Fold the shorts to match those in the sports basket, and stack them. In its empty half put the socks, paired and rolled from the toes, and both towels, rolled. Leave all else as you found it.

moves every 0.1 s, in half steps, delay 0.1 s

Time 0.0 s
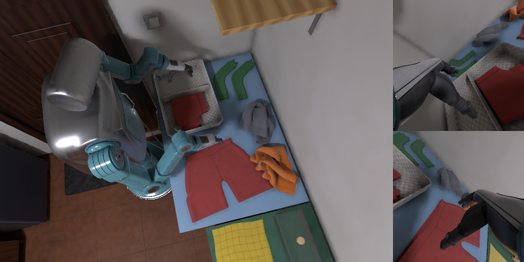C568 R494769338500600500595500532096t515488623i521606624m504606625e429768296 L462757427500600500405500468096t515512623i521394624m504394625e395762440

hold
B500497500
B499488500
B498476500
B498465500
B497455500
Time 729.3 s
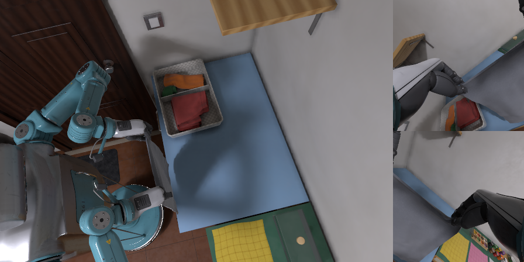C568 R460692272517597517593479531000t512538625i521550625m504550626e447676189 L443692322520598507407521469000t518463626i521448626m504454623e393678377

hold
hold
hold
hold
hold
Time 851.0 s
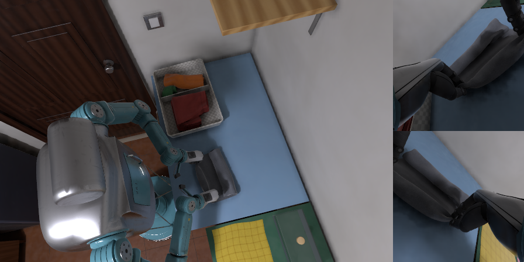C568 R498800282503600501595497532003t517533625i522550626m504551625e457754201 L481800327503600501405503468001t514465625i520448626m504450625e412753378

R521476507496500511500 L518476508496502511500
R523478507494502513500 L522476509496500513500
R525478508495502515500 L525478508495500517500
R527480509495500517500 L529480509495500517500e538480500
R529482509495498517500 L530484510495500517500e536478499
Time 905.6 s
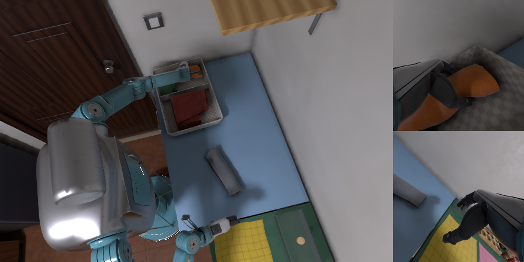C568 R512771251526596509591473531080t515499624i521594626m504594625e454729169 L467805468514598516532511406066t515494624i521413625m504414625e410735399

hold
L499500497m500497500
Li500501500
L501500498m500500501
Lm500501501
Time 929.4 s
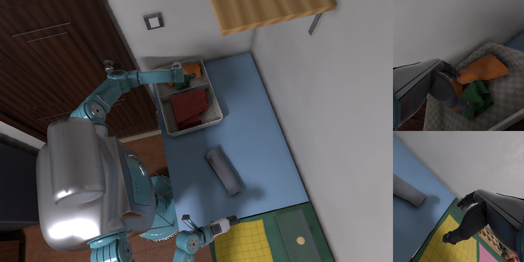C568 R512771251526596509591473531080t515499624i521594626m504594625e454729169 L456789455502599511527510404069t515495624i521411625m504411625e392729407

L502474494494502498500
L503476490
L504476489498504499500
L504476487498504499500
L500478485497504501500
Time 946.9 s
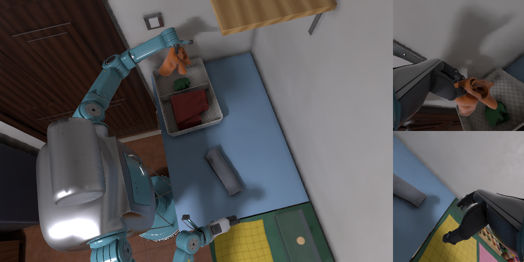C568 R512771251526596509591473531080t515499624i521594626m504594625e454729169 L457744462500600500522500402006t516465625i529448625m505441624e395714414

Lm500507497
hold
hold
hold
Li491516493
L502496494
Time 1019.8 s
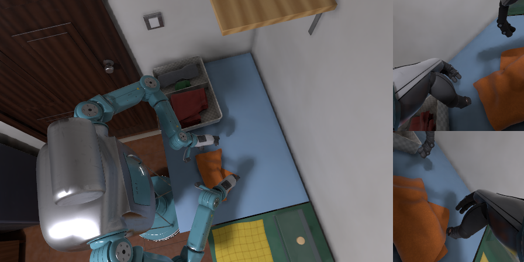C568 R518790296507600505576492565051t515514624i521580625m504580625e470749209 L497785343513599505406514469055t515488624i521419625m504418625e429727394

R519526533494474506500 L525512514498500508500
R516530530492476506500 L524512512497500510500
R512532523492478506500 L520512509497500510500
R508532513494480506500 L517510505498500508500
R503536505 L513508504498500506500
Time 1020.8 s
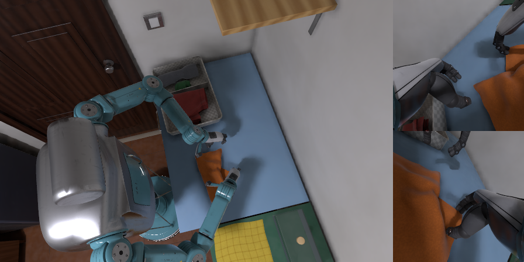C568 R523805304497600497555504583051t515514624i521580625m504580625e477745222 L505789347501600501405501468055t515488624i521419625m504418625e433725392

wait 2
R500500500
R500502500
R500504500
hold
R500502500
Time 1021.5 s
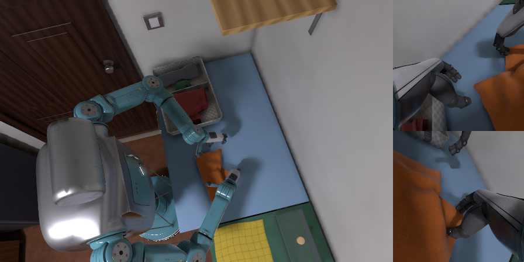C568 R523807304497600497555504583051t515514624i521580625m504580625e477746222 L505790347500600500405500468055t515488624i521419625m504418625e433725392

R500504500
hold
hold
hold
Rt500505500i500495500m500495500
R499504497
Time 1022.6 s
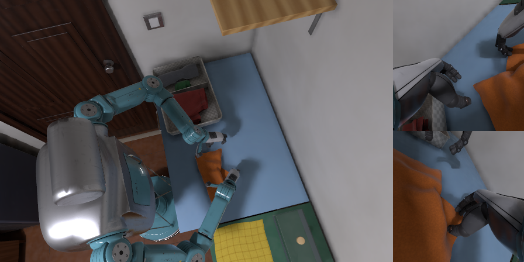C568 R522807304498600498555503583038t515520624i521573625m504572625e476746222 L505790347500600500405500468055t515488624i521419625m504418625e433725392

R497504495t500504500i500496500m500496500
Rt500504500i500496500m500496500
R497506495t500504500i500496500m500496500
Rt500504500i500496500m500496500
Rt500504500i501496500m500496500
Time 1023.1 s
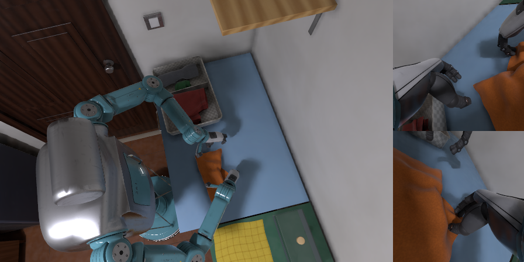C568 R522807303498600498555503583028t515524624i521568625m504567625e476746221 L505790347500600500405500468055t515488624i521419625m504418625e433725392

R497506495t500504500i501496500m500496500
Rt500505500i500496500m500496500
R497506495t500505500i500496500m500496500
Rt500505500i500496500m500496501
R497506495t500505500i500496500m500496501
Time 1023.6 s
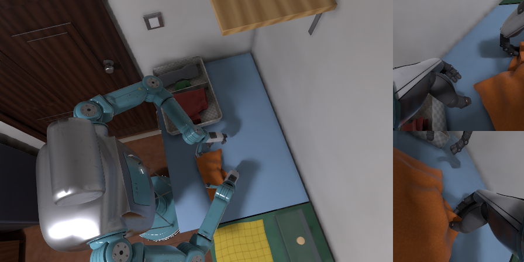C568 R522807303498600498555503583016t515531625i521562625m504561625e476746221 L505790347500600500405500468055t515488624i521419625m504418625e433725392

Rt500505500i500496500m500496500
R497506495t500506500i500495500m500495500
R497506495t500506500i500495500m500495500
R497506495t500507499i500494500m500495500
Rt500503499i500494500m500494500
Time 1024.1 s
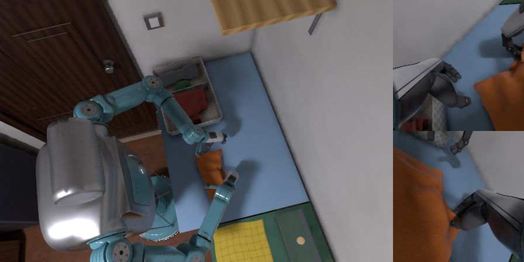C568 R521807302498600498555503583007t515534625i521557626m504555626e476746220 L505790347500600500405500468055t515488624i521419625m504418625e433725392

Ri500494500m500494500
R499506497i500493499m500494499
Ri500492498m500494499
Rt502514496i499492497m500496498
R499504497t503525492i498487494m500494496
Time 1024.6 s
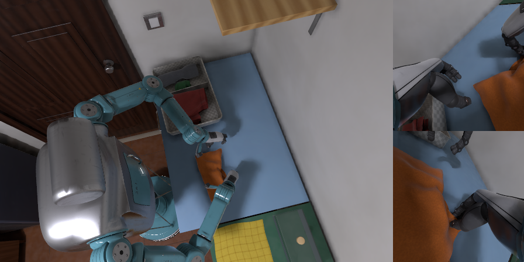C568 R521807302498600498555503583004t514531626i522551626m504550626e476746220 L505790347500600500405500468055t515488624i521419625m504418625e433725392

Rt504533487i498482491m501491494
R501504498500500500500
hold
L500500500
R500500500
R503494499
R504488499
R507480498
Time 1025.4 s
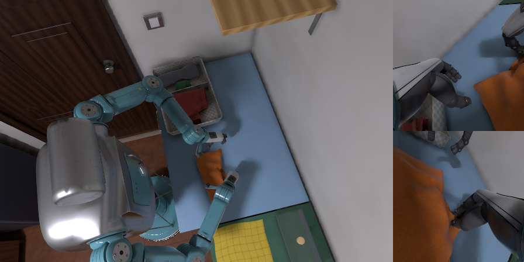C568 R521807302498600497555504583002t514534625i520551625m505552626e476746220 L505790347500600500405500468055t515488624i521419625m504418625e433725392

R511476497500502500500
R516480495501508498500
R519486493501514498500
R522490490501520498500
R527492488501522498500
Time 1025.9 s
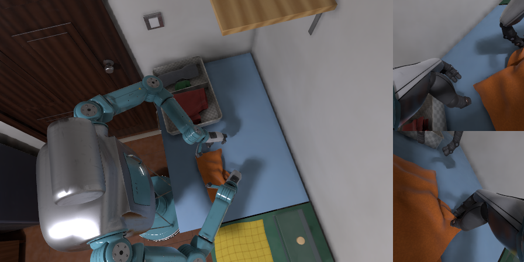C568 R525802300498600498561503579002t514534625i520551625m505552626e477745219 L505790347500600500405500468055t515488624i521419625m504418625e433725392

R530494486503522499500
R531494487503524499500
R531496487501524498500
R533498488501522498500
R533498490501524496500
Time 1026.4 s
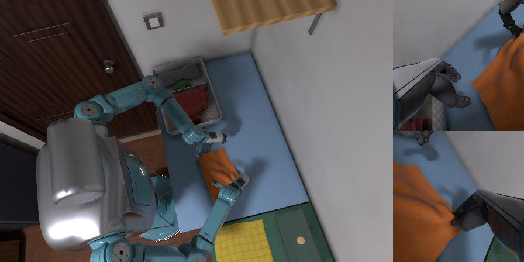C568 R533800297499600499575501566002t513534625i520551625m505552626e477746220 L505790347500600500405500468055t515488624i521419625m504418625e433725392

R533498490501528496500
R530500491501530496500
R530500493504528495500
R525500495502524494500
R518500497501518496500
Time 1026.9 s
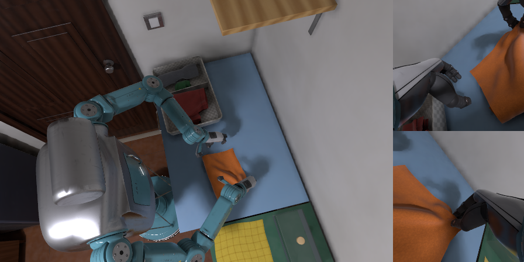C568 R541800295502600501589498546002t513535625i520551625m505552626e476747224 L505790347500600500405500468055t515488624i521419625m504418625e433725392

R509500499501510498500
hold
hold
hold
R500500500 L508500496t500498500i500501500m500501500
L518500491
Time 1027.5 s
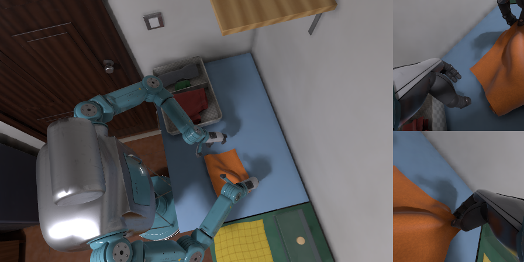C568 R543800295504600501592496538002t513535625i520551625m505552626e476747226 L505790347500600500405500468055t515488624i521419625m504418625e434725391

L528504484499500502500
L536508480m500501500
L538510481499500502500
L535512482499500502500
L533514483497500503500
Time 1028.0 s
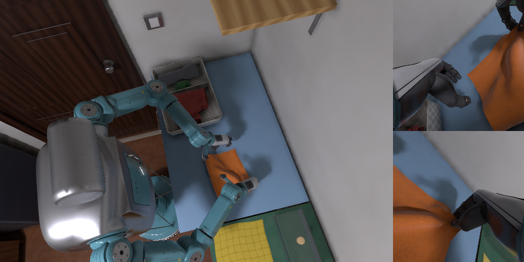C568 R544800295504600501592496538002t513535625i520551625m505552626e476747226 L513791342498600500405498468052t515486624i521419625m504419625e440726384

L530516484
L530520486
L530522486500500500500
L527526488
L524532491
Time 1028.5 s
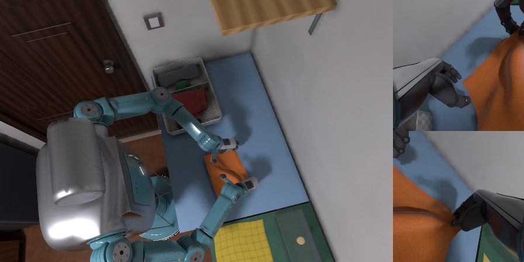C568 R543800295504600501592496538002t513535625i520551625m505552626e476747226 L521796339497600499405496468052t515486624i521419625m504420625e444727376

L514536494
L508536496
L501532498
L500524500e501504490
L500512500
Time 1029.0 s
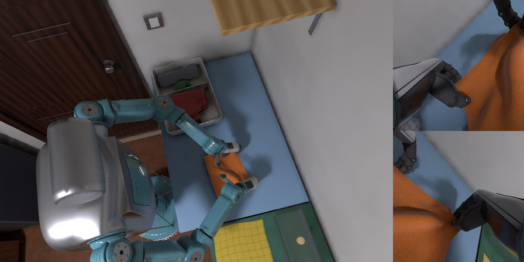C568 R543800295504600501592496538002t513535625i520551625m505552626e476747226 L524805337496600499405496468052t515486624i521419625m504420625e445731369

hold
L500500500
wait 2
L500502500
L500504500
L500506500
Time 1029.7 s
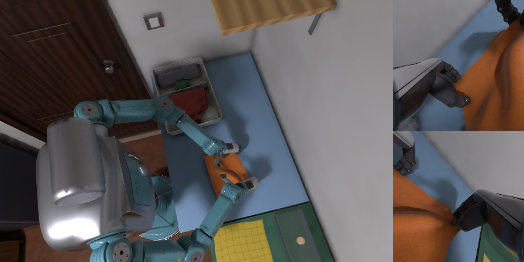C568 R543800295504600501592496538002t513535625i520551625m505552626e476747226 L524806337497600499405497468052t515486624i521419625m504420625e445731369

L500506500
L500506500
hold
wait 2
L498506499t500495500i500505500m500505500
hold
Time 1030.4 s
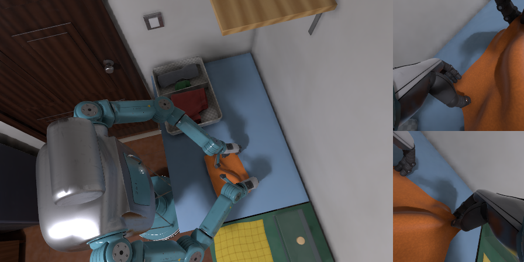C568 R543800295504600501592496538002t513535625i520551625m505552626e476747226 L525807337497600499405497468050t515486624i521421625m504421625e445731368

L496506499i500505500
L494506500t500496500i500505500m500504500
L494506500t500496500i500505500m500504500
L494506500t500496500i500505500m500504500
Lt500496500i500505500m500504500
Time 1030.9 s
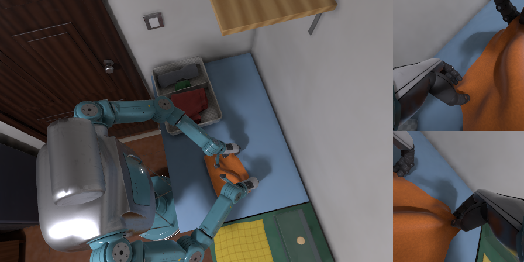C568 R543800295504600501592496538002t513535625i520551625m505552626e476747226 L524807337498600499405497468038t515480624i521427625m504427625e445731368

L494508500t500496500i500505500m500504501
Lt500496500i500505500m500504501
Lt500495500i500505500m500504500
L494508500t500495500i500505500m500505500
Lt500495500i500505500m500505500
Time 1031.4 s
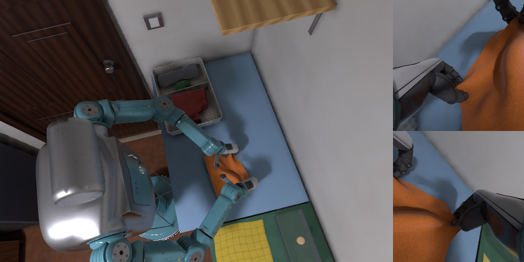C568 R543800295504600501592496538002t513535625i520551625m505552626e476747226 L524807337498600499405497468025t515474625i521433626m504434625e445732369

L494506498t500495500i500506500m500505500
L494506498t500495500i500506500m500505500
L494508498t500495500i500506500m500505500
L494508500t500495500i500506500m500505501
L494506500t500494499i500506499m500505500
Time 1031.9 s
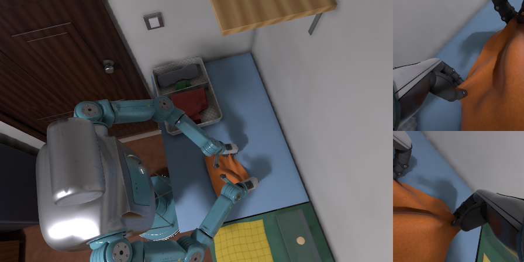C568 R543800295504600501592496538002t513535625i520551625m505552626e476747226 L523807337498600499405497468013t515468625i521440626m504441625e445732369

L494508500t500493500i500507500m500505500
L494508500t500497499i500507499
Lt500493498i500505498m500503499
L494508498t501480494i499513495m501508497
Lt502471489i499517492m501511495
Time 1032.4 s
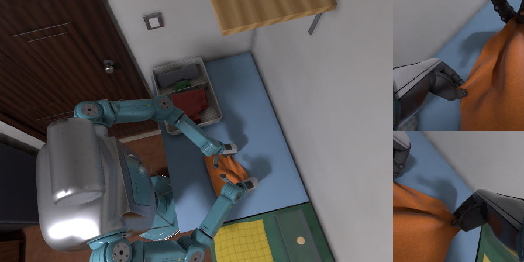C568 R543800295504600501592496538002t513535625i520551625m505552626e476747226 L523807337498600499405497468010t516469625i521444626m504443626e444732369

Lt502468487i498519492m501511495
hold
L496506499t500471488i496514494
Li492512494
L498506499
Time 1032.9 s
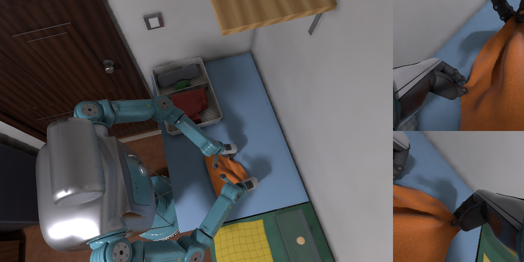C568 R543800295504600501592496538002t513535625i520551625m505552626e476747226 L522807336497600499405497468002t519465625i526449625m505447624e444732369

Li494514493
Li497516493m500508497
hold
hold
Lt501471488
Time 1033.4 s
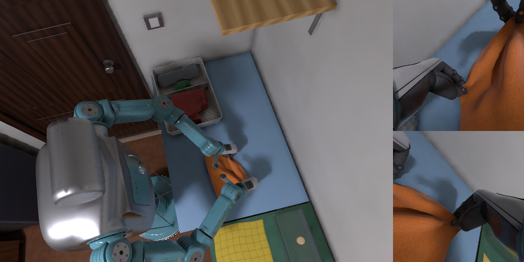C568 R543800295504600501592496538002t513535625i520551625m505552626e476747226 L522807336497600499405497468002t518465625i525449625m505448625e444732369

Lm500508496
hold
R498500499499502502500 L497498501
R496498501499506504500 L495486503503500499500
R492492499499508504500 L496466507
R486486498498510506500 L495446509501500496500
R480478496498508506500 L493434508501500496500
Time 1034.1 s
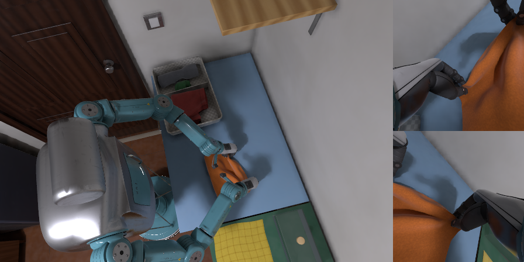C568 R543799295502600501594498535002t512535625i520551625m505552626e476747226 L522804337498600500405498468002t518465625i525449625m504448625e444731372

R478466495 L489432507
R475452494500502500500 L486436506e500468534
R473442493 L484436505
R473432491e509490478 L480438504
R471426493e513486479 L476438503
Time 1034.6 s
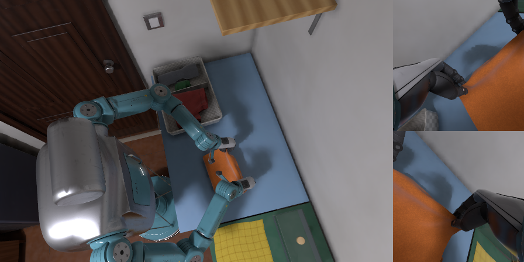C568 R536789293500600500595500531002t512535625i520551625m505552626e475747223 L519787339500600500405500468002t518465625i525449625m504448625e443724381

R470426490 L474438502
R470426490 L473438498
R471430491 L474440496
R471434491 L475440494
R470438490 L473440491
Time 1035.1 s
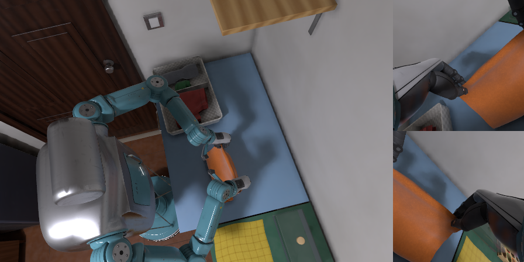C568 R529770291500600500595500532002t513535625i520551625m505552626e478744219 L512770339500600500405500468002t518465625i525449625m504448625e441718388

R468440490 L471440491e503470511
R466440489 L470440490e503468511
R466440489 L466442489e503472509
R466442489 L464442488e504474508
R466442489 L464442488
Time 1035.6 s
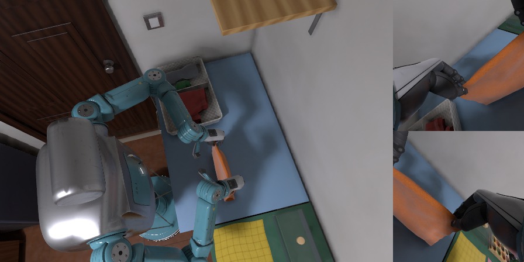C568 R519752288500600500595500531002t513535625i520551625m505552626e481741219 L503753336500600500405500468002t518465625i525449625m504448625e442709391

R464442488e522472503 L462442488
R464442488e533456494 L462442488
R466442489e545430479 L464442488
R466442489499500504500e552406470 L464440488499500504500e508454501
R466440489498500508500e550392470 L464440488498500506500e508432502
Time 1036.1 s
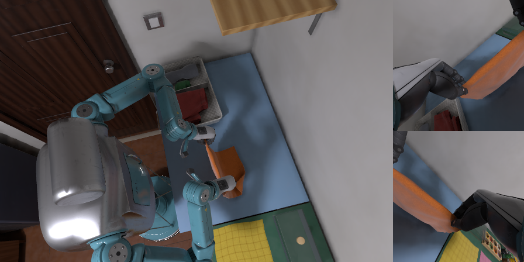C568 R510737285500600500595500532002t513535625i520551625m505552626e491726215 L493737332500600500405500468002t518465625i525449625m504448625e443701392

R464440488497500510500e539394477 L466442489499500508500e507420504
R464440488497500510500e530400484 L466442489499500510500e501416503
R466440489497500510500e522408484 L466440489497500510500e497416501
R466442489499500510500e514414490 L464440488498500508500e489416501
R462442488499500510500e509420492 L464444488498500508500e486422498
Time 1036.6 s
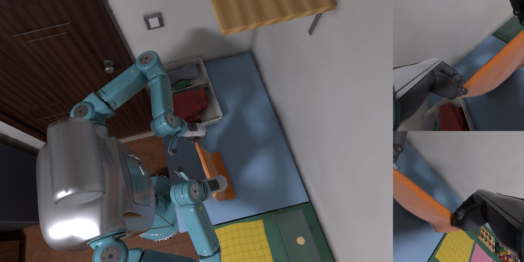C568 R500721281494600497595507531002t513534625i520550625m505552626e498701211 L484722329493600498405493468002t518465625i525449625m504448625e443680392

R460446487497500510500e504426493 L460448487497500510500e482434496
R460448487497500510500e501432496 L458448487497500510500e483436495
R456452486497500510500e496434494 L456452486497500510500e483446493
R452456485496500511500e493430489 L454456485496500511500e481448494
R450458484496500511500e488428486 L450458484496500511500e477446493
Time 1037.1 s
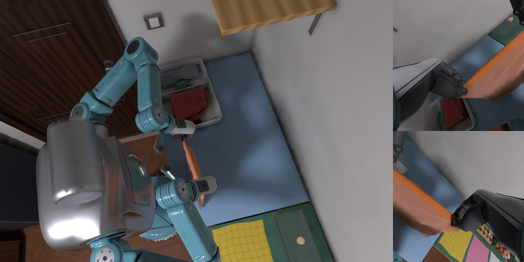C568 R490709278487599496594514531002t513534625i520550625m505552626e498686210 L474709326487599496406486468002t518465625i525449625m504448624e439666391

R449458484496500511500e483426482 L449458484496500511500
R450466484496500511500e480434483 L450466484496500511500
R462474488497500510500e480446483 L462476488497500510500
R477484493e487468487 L477486493
R490492497e494486494 L490492497
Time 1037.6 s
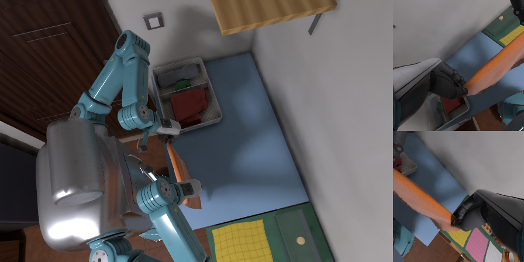C568 R477699273478597492592524530002t513534625i520550625m505552626e493667206 L460700321478597493408476469002t518466625i525449625m504448624e435656389

hold
R500500500499500502500 L500500500499500502500
hold
hold
hold
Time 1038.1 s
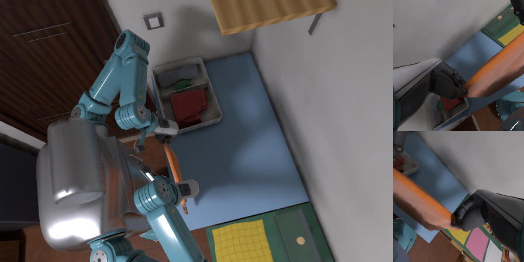C568 R476698273477597492592525530002t513534625i520550625m505552626e493667206 L459699321477597492408476469002t518466625i525450625m504448624e435656389

hold
hold
hold
hold
hold
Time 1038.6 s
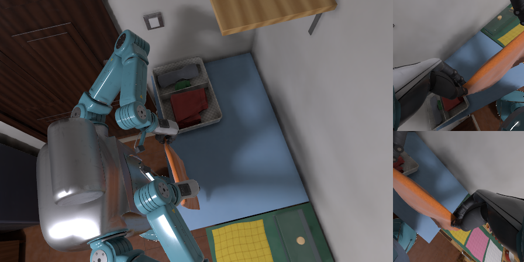C568 R476698273477597492592525530002t513534625i520550625m505552626e493667206 L460699321477597492408476469002t518466625i525450625m504448624e435656389

hold
hold
hold
hold
hold
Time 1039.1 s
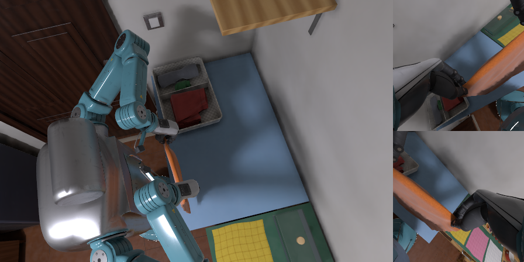C568 R476698273477597492592525530002t513534625i520550625m505552626e493667206 L459699321477597492408476469002t518466625i525450625m504448624e435656389

hold
hold
hold
hold
hold
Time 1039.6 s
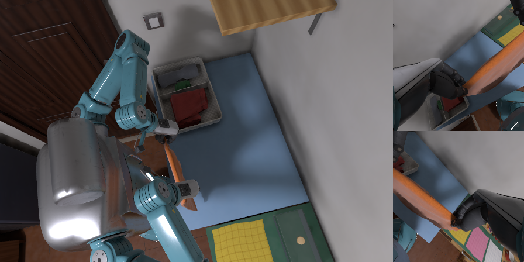C568 R476698273477597492592525530002t513534625i520550625m505552626e493667206 L460699321477597492408476469002t518466625i525450625m504448624e435656389

hold
hold
hold
hold
hold
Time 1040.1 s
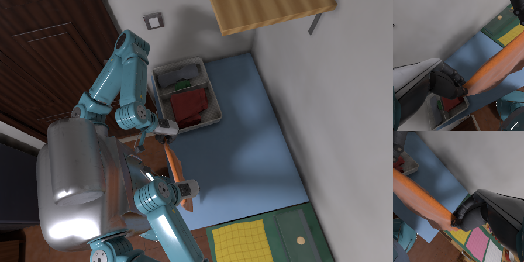C568 R476698273477597492592525530002t513534625i520550625m505552626e493667206 L460699321477597492408476469002t518466625i525450625m504448624e435656389

hold
hold
hold
hold
hold
